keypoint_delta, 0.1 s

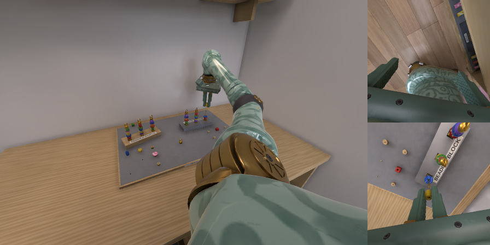R 121 306 677, 0 100 1, -90 -1 44, 12. L -302 705 -154, 0 100 0, 28 0 96, 110. Base. Head -74 32. Camera 1287, 0 53 85, 100 0 0

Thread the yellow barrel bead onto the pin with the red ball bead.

R500503500489500506510500495 L500500500 B500500500 E501500
